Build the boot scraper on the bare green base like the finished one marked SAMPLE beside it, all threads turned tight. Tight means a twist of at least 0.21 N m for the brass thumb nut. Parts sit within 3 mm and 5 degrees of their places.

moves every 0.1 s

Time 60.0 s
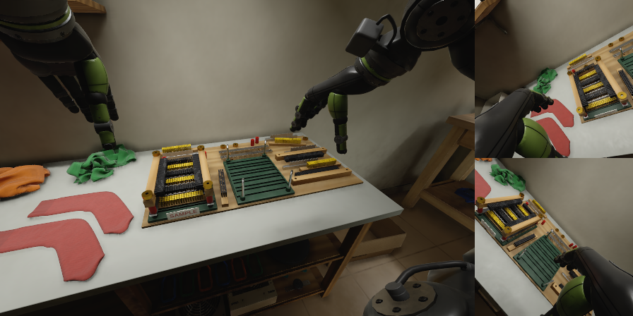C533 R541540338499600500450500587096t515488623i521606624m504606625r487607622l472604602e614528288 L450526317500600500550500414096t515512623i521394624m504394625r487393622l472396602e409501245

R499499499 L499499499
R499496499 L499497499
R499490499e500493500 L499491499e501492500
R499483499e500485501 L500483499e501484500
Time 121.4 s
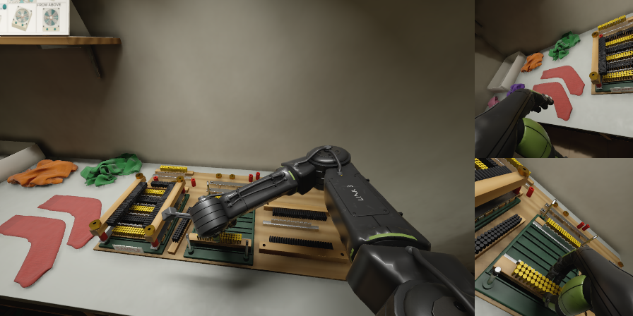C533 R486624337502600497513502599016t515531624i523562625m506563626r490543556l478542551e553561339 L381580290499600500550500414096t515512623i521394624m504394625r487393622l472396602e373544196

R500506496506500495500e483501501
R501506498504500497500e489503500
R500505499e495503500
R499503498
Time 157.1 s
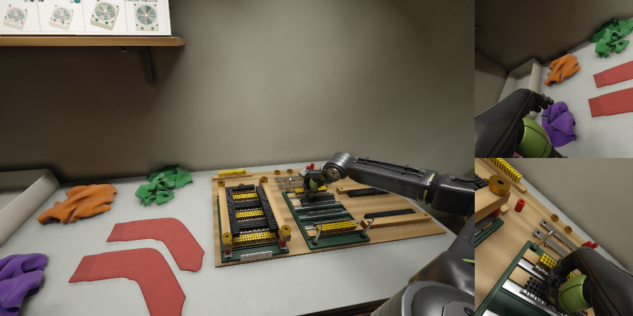C533 R572627384504600492488508599001t517540622i523556624m506557624r490542558l478541552e614558302 L381580290499600500550500414096t515512623i521394624m504394625r487393622l472396602e373544197

Rt498483502i501515501m500514502r500498508l501498507
R499494499t498483502
R492478498501499500500t499488500r500499503l500499503
R481466497501496501500t500497500r500500502
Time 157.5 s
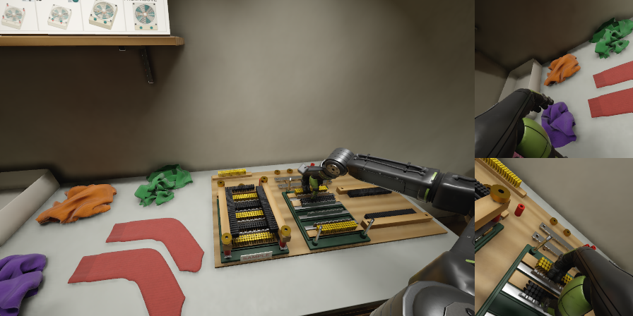C533 R569622383504600493487508599032t514522624i524569625m506569625r490540565l479539559e614558301 L381580290499600500550500414096t515512623i521394624m504394625r487393622l472396602e372544196

R467465497501494501500
R457468497501493501500t501503500
R454470495501492501500
R455470492501492501500t500501500
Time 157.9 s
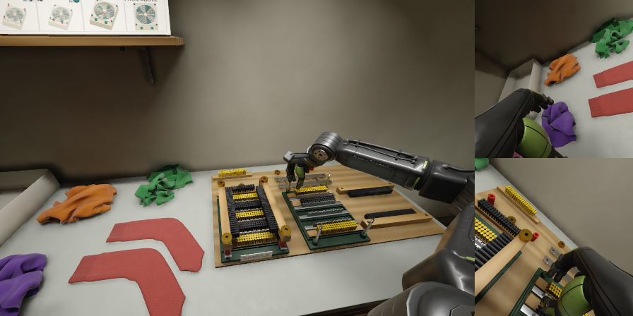C533 R551608382504600495476506597030t515524624i524569625m506569625r490540566l479539559e611556306 L381580290499600500550500414096t515512623i521394624m504394625r487393622l472396602e373544196

R455471489502492501500
R456471486502492502500
R457472483501493502500
R458473480501493501500e485490515
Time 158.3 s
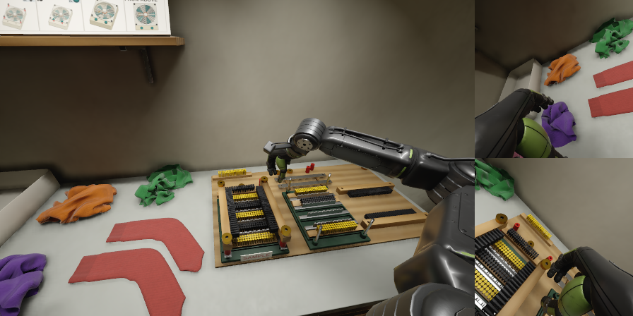C533 R532596376502600498465503593030t515524624i524569625m506569625r490540566l479539559e605554313 L381580290499600500550500414096t515512623i521394624m504394625r487393622l472396602e373544196

R458473478501492501500e485487515
R459474476500492502500
R460475474500493502500
R463477474501493501500
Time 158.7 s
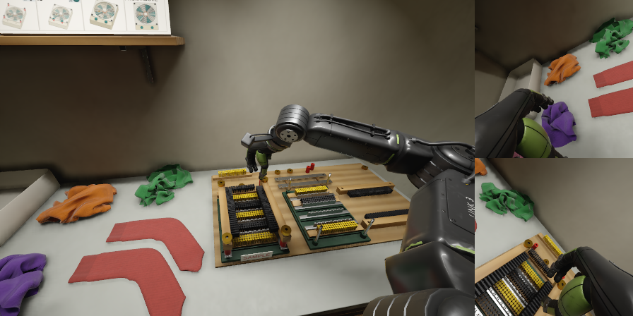C533 R516586367501600498455502589030t515524624i524569625m506569625r490540566l479539559e598549319 L381580290499600500550500414096t515512623i521394624m504394625r487393622l472396602e373544196

R470481478501494501500
R479487484500496501500
R491493492
hold
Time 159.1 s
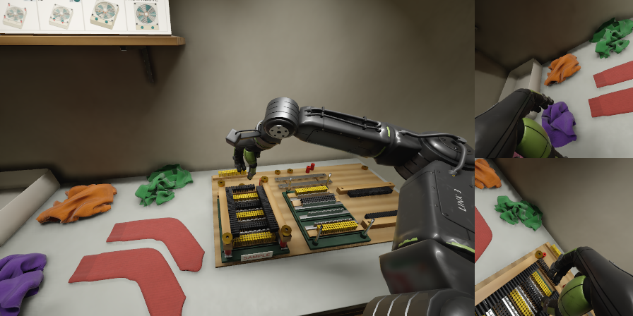C533 R506581360500600499450501587030t515524624i524569625m506569625r490540566l479539559e593546323 L381580290499600500550500414096t515512623i521394624m504394625r487393622l472396602e373544196

hold
hold
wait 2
R501500500
hold
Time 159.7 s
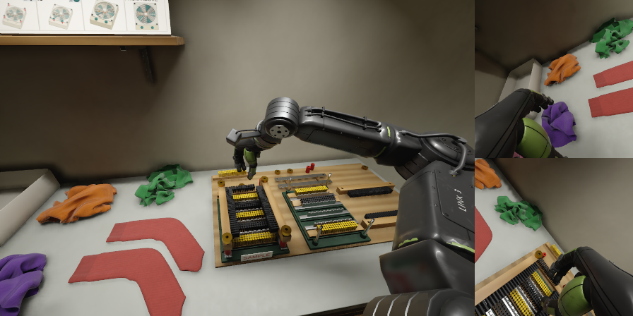C533 R506581360500600499450501587030t515524624i524569625m506569625r490540566l479539559e593546323 L381580290499600500550500414096t515512623i521394624m504394625r487393622l472396602e373544196

hold
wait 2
Li501500500r500507501l500501501
Li502500500m501500500r500533498l502518507
Lm502500500r502561474l505549500
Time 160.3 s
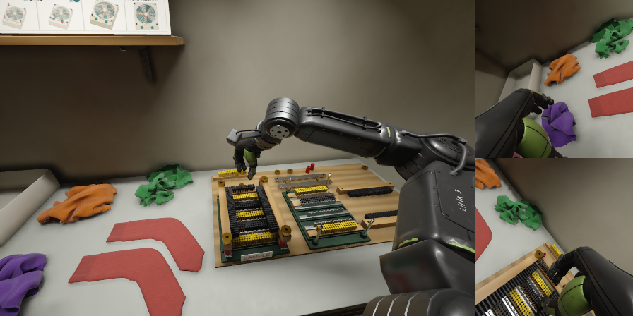C533 R506581360500600499450501587030t515524624i524569625m506569625r490540566l479539559e593546323 L381580290499600500550500414096t515512623i522395624m504394625r487405623l472400605e373544196

Li502500500r502554453l507562474
Lr504530452l505543454
Lr502507473
Lr500501492l501500480
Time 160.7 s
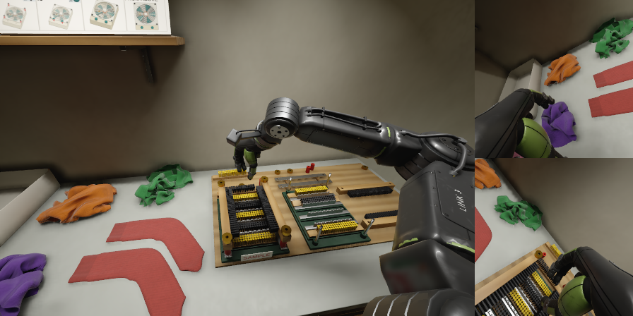C533 R506581360500600499450501587030t515524624i524569625m506569625r490540566l479539559e593546323 L381580290499600500550500414096t515512623i524395624m506394625r490460572l478462567e373544196

Lr500500495
Ll500500496 B500499497
Lr500499497l500500498 B499494488
Lr500500498 B498486473
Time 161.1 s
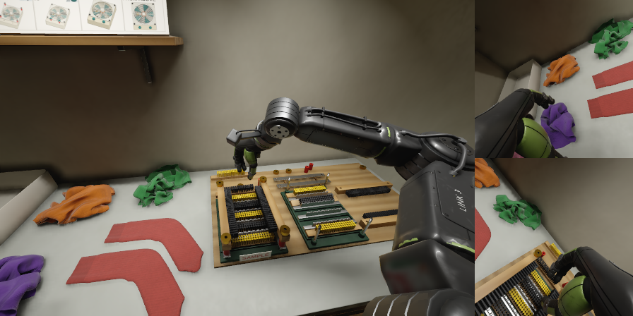C533 R507581360500600499450501587030t515524624i524569625m506569625r490540566l479539559e594546323 L381580290500600500550500414096t515512623i524395624m506394625r490460567l479461560e374544196

Lr500500499 B497479458
B497473446
B496469438
B495465432
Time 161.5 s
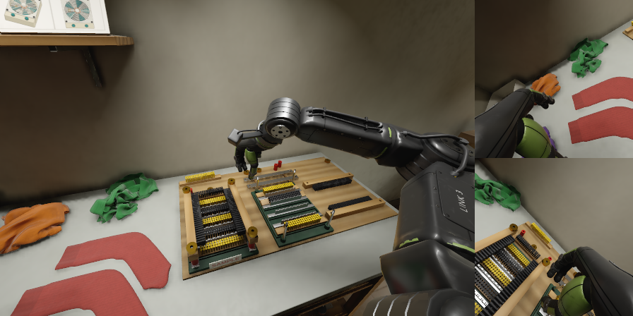C533 R507581360500600499450501587030t515524624i524569625m506569625r490540566l479539559e594546323 L382580290499600500550500414096t515512623i524395624m506394625r490460566l479461559e373544196

B494464429
B494465430
B495468435
B495471441
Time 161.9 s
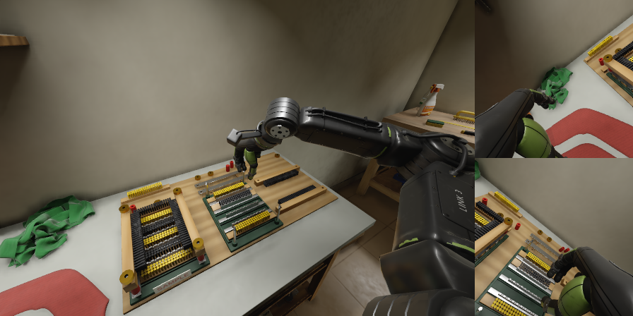C533 R506581360500600499450501587030t515524624i524569625m506569625r490540566l479539559e593546322 L381580290499600500550500414096t515512623i524395624m506394625r490460566l479461559e372544195

B496477451
B498483464
B499490480
B500495491
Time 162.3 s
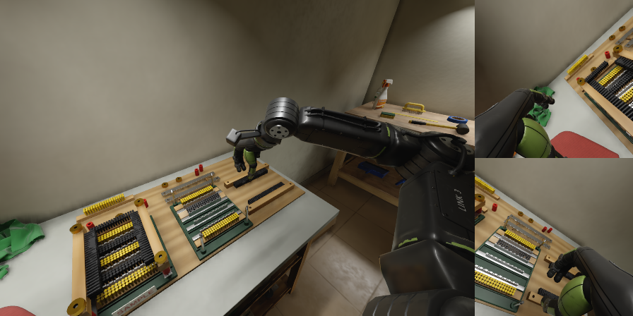C533 R506581360499600499450501587030t515524624i524569625m506569625r490540566l479539559e592546323 L380580290499600499550500414096t515512623i524395624m506394625r490460566l479461559e372544195

B502495489
B505489477
B507482462
B509476449
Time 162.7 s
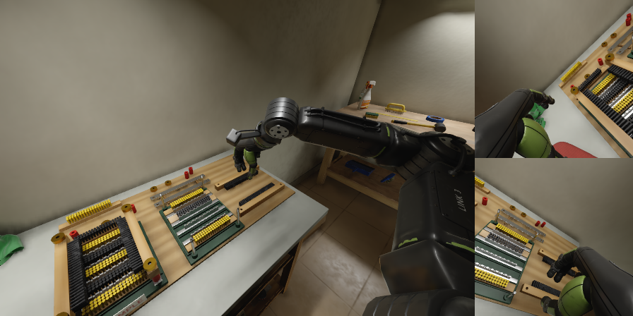C533 R507581361500600500450501587030t515524624i524569625m506569625r490540566l479539559e597546324 L381581291500600500550500414096t515512623i524395624m506394625r490460566l479461559e375544201

B510471439
B511468433
B512466430
B512467430
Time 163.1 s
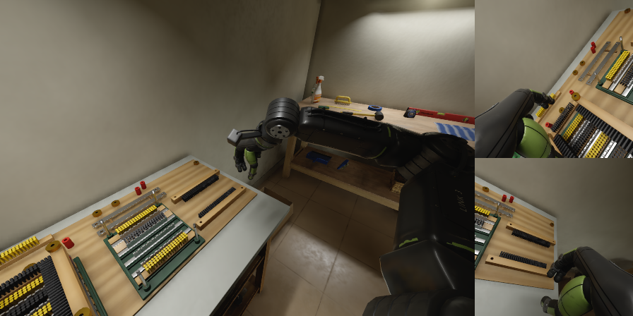C533 R507581360500600499450501587030t515524624i524569625m506569625r490540566l479539559e593546322 L381580290499600500550500414096t515512623i524395624m506394625r490460566l479461559e373544195

B511468433
B510472441
B509476450
B507482462
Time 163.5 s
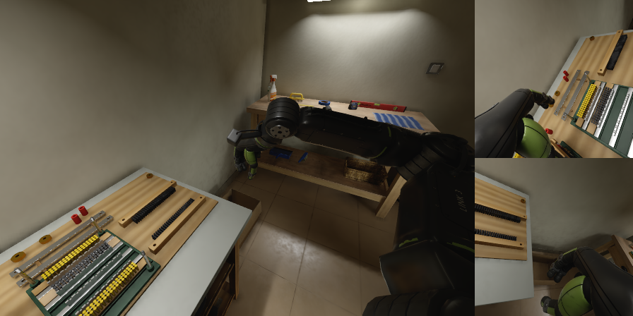C533 R506581360499600499450501587030t515524624i524569625m506569625r490540566l479539559e593546322 L381580290499600499550500414096t515512623i524395624m506394625r490460566l479461559e372544195

B504489476
B501496490
hold
hold
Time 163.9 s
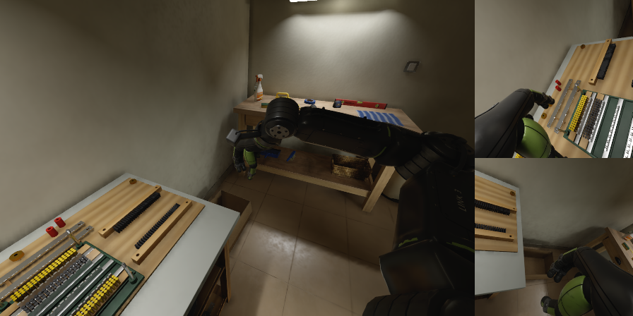C533 R506581360500600499450501587030t515524624i524569625m506569625r490540566l479539559e592546323 L381580290499600500550500414096t515512623i524395624m506394625r490460566l479461559e372544195

hold
hold
hold
hold
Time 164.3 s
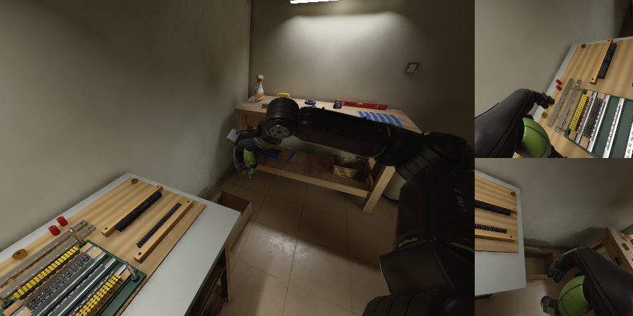C533 R506581360500600499450501587030t515524624i524569625m506569625r490540566l479539559e593546323 L381580290500600500550500414096t515512623i524395624m506394625r490460566l479461559e373544196

hold
hold
hold
L488506495500497500500t500495501i500507501m500506500
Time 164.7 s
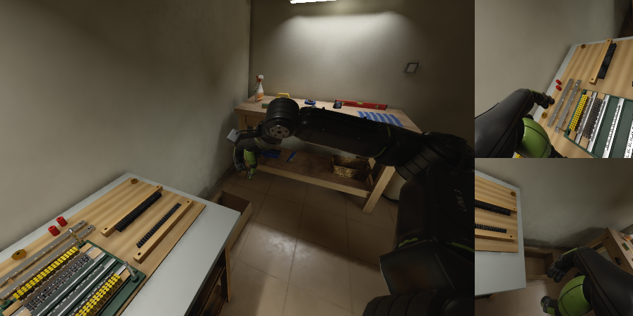C533 R506581360500600499450501587030t515524624i524569625m506569625r490540566l479539559e593546323 L381580290499600500550500414096t515512623i524395624m506394625r490460566l479461559e373544196

L474513491500494500500t500488501i500515501m500512500
L465518488500493500500t500487501i500514501m500512500
L460521486500492500500t500487500i500511500m500512500
L458522486501491500500t500488500i500511500m500512500
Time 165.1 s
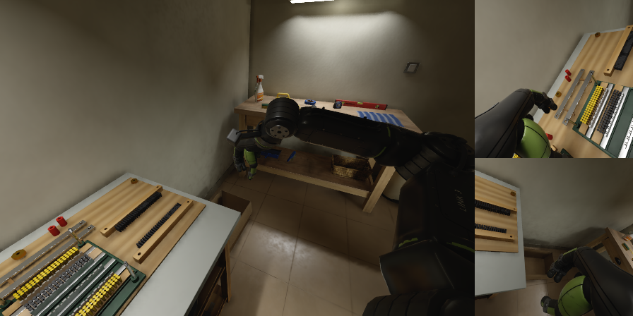C533 R506581360500600499450501587030t515524624i524569625m506569625r490540566l479539559e593546323 L367588286500600499559499419074t515498624i524411626m506407625r490460566l479461559e373549190

L459521486501491500500t500487500i500511500m500512500
L459521486500491501500t500487500i500511500m500512500
L459522486500491501500t500489500i500512500m500512500
L459522486500491500500t500490500i500506500m500511500
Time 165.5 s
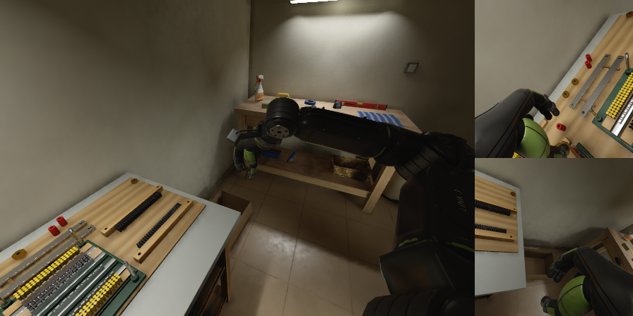C533 R506581360500600499450501587030t515524624i524569625m506569625r490540566l479539559e593546323 L348598280500600500570500428044t515483624i524425626m506423625r490460566l479461559e374552186

L459522486500491500500t500498500i500505500m500505500e501502498
L458521486501491501500t500498500m500503500e499501503
L458521486501491501500i500503500
L459522486500491501500t500491498i499506498m500505498r500500498l500500499
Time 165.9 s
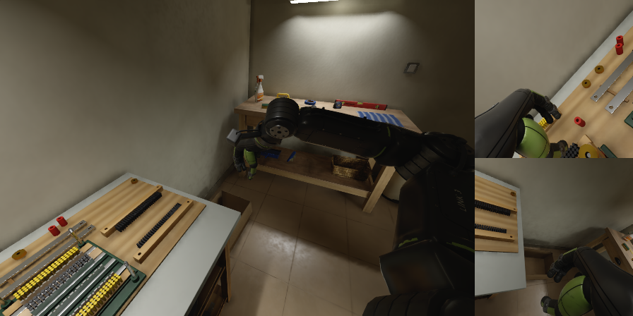C533 R506581360500600499450501587030t515524624i524569625m506569625r490540566l479539559e593546323 L329608274500600500579500438034t515479624i524430626m506429625r490460566l479461559e374554186

L459521487500491501500t500496499i500502499m500502499r500500499l501500500
L459521487500491500500t500499500i500498500m501500500r500500501l500500501
L460521486500491500500r500500501l500500501
L459521486500490501500t500502501
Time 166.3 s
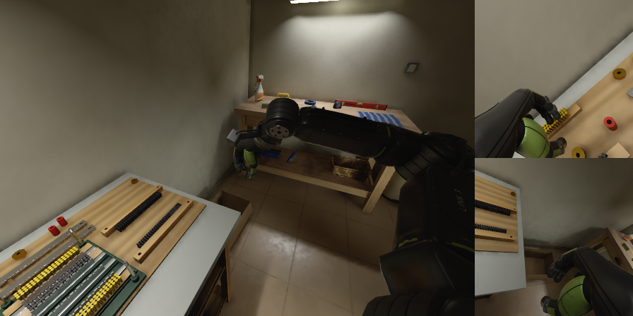C533 R506581360500600499450501587030t515524624i524569625m506569625r490540566l479539559e593546323 L311619267501600499586499450030t515475624i524431625m507431625r490460566l479461560e373556192

L460520487501491501500e496506524
L467517489501493501500e498506523
L475512492500494501500
L487506495
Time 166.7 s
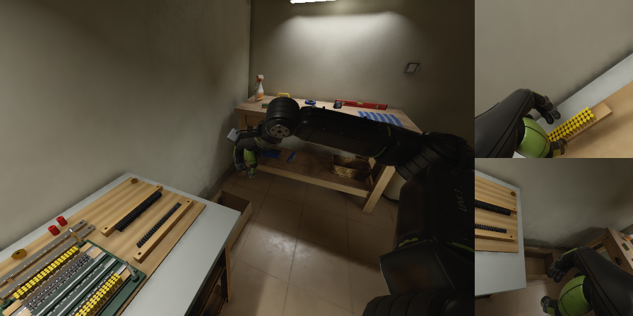C533 R507581360500600499450501587030t515524624i524569625m506569625r490540566l479539559e594546323 L296627262501600500592499460031t515476624i524430625m507431625r490460566l479461560e372559202

L497500499500499501500
hold
hold
hold
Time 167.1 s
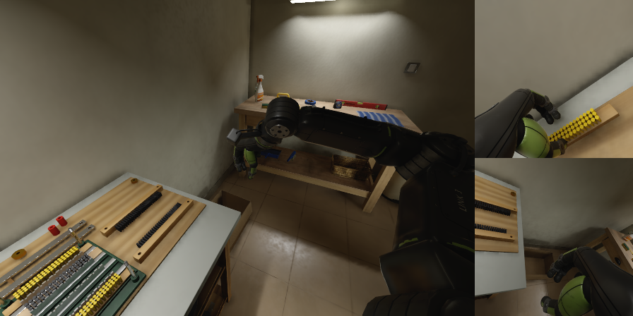C533 R506581360500600499450501587030t515524624i524569625m506569625r490540566l479539559e593546323 L294627262500600500592500461031t515476624i524430625m507431625r490460566l479461560e372559203

hold
L502498500
L502498501
L502498500
hold
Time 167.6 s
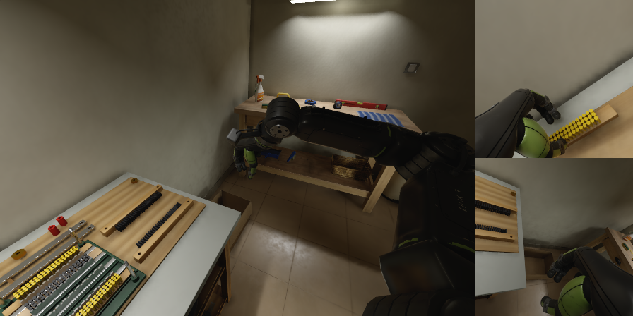C533 R506581360500600499450501587030t515524624i524569625m506569625r490540566l479539559e593546323 L295627263500600500592500461031t515476624i524430625m507431625r490460566l479461560e372559203

hold
hold
L502503499
L502509498499500500500
L502511499
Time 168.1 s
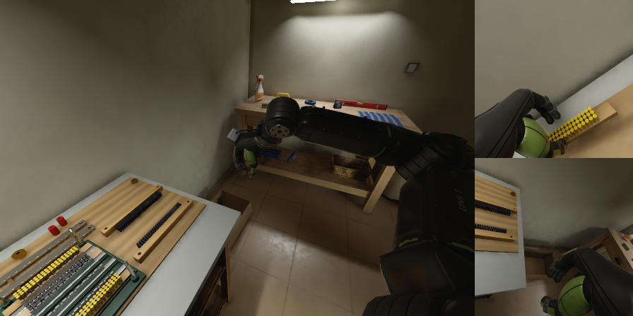C533 R506581360500600499450501587030t515524624i524569625m506569625r490540566l479539559e593546323 L295629262500600499592500461031t515476624i524430625m507431625r490460566l479461560e372560203

L502509500
L502505500
hold
hold
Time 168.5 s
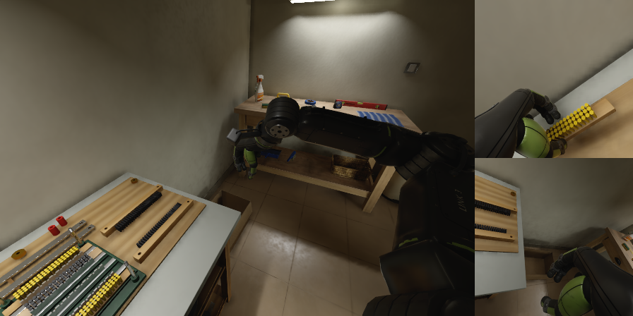C533 R506581360500600499450501587030t515524624i524569625m506569625r490540566l479539559e593546323 L295632262500600499592500461031t515476624i524430625m507431625r490460566l479461560e372561204

hold
Lt500494500i500505500m500504500
hold
Li500505500m500504500
Lt500495500i500505500m500504500
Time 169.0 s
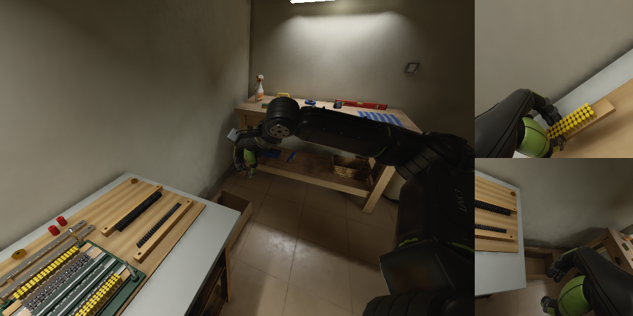C533 R506581360500600499450501587030t515524624i524569625m506569625r490540566l479539559e593546323 L295632262500600499592500461021t515471624i524435625m507435625r490460566l479461560e372561204

Li500505500m500504500
Lt500501500i500503500m500505500
Lt500496499m499501500
Lt501490497i499503499m499502499r500500498l500500498
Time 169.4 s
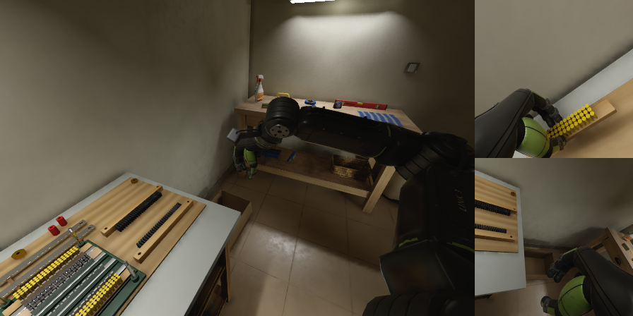C533 R506581360500600499450501587030t515524624i524569625m506569625r490540566l479539559e593546323 L295632262500600499592500461019t515471625i524438626m506437626r490460566l479461560e372561204

Lt502483495i499505498m499504498r500500497l501500497
Li499506497m500505497r500500497
L503490500i499508498m500507497r500500497l501499497
L507475502t501486496r500500497
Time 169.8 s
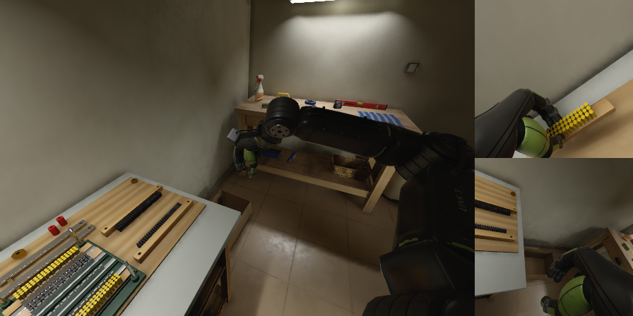C533 R507581360500600499450501587030t515524624i524569625m506569625r490540566l479539559e594546323 L296630262500600499592499461016t515468624i524437625m506437625r490460562l479460556e372561203

L518465507i499508498r500500497l500500498
L533466512501501501500r500500497l500500498
L543470516
L546472518r500499497l500499498e503488486
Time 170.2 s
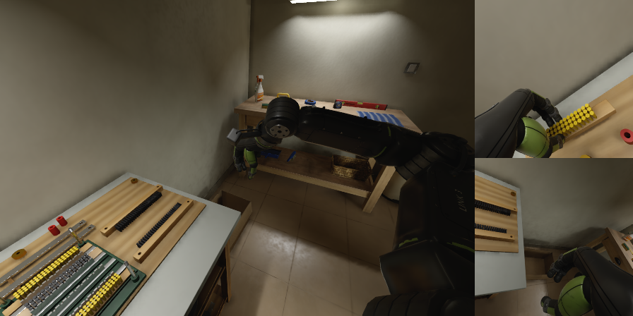C533 R507581360500600499450501587030t515524624i524569625m506569625r490540566l479539559e593546323 L308617267499600500592501460016t515468624i524438625m506437625r490460559l479460554e372555194

L545473518501500500500
L546473519
L546474518501500500500r499499499l500499499
L546473518501501501500
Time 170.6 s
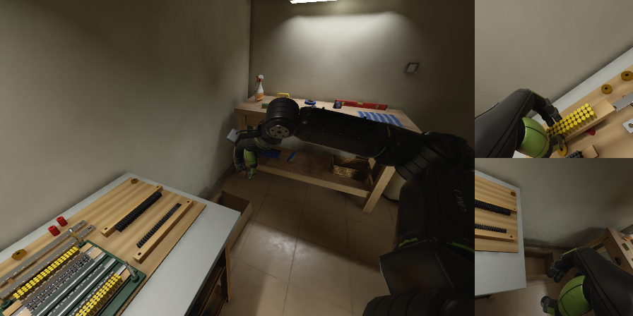C533 R506581360500600499450501587030t515524624i524569625m506569625r490540566l479539559e593546323 L329605277497600502592504460016t515469624i524438625m506437625r490459557l478459552e373552191

L546476518
L548481519501501500500r500499499l500499499
L550487520501500500500e498492516
L551492521501500501500e498491520
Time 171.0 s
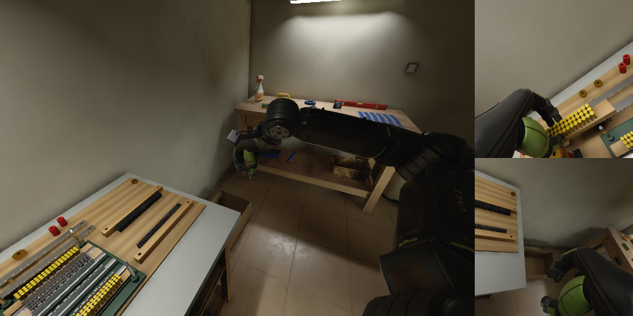C533 R506581360500600499450501587030t515524624i524569625m506569625r490540566l479539559e593546323 L350598286495600504591506460016t515469624i524438625m506437625r490458556l478458551e372550195

L549500520e499491525
L548509518501501500500
L547515518
L545522517501500501500
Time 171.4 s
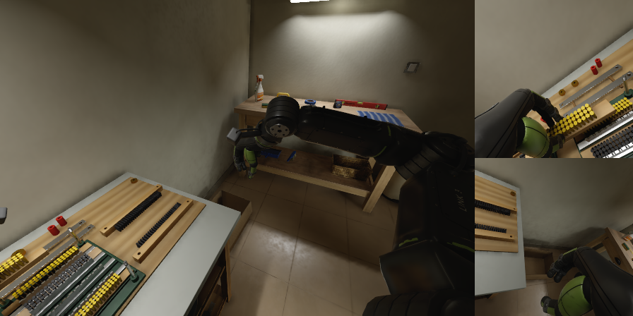C533 R506580360500600499450501587030t515524624i524569625m506569625r490540566l479539559e593546323 L371602294494600506591508459016t515469624i524438625m506437625r490458556l478458551e372547207

L545526517
L544526517501500500500
L540523516501501500500e507506539
L534518513
